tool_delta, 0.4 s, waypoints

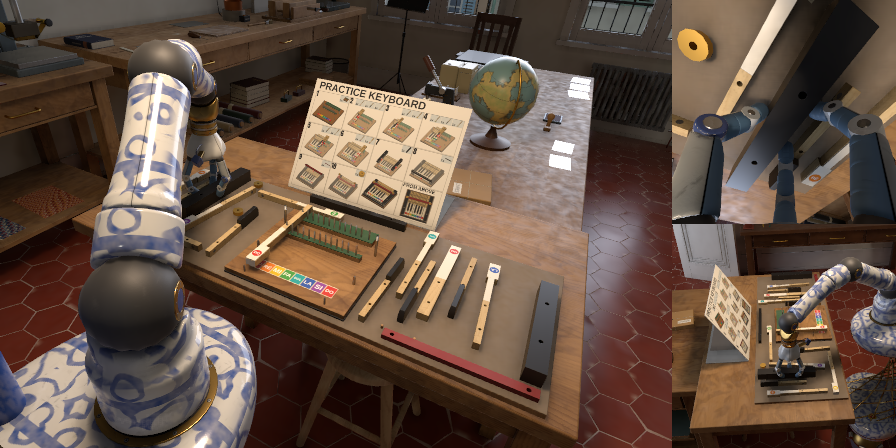R -285 541 966, 0 100 0, -88 0 47, 49, tips 0 -27 148, 29 20 148, -29 20 147. Base. Camera 585, 3 55 84, 100 -5 0

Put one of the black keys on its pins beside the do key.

R500501484500500500515t500489498i507501499m492501499 B500500500
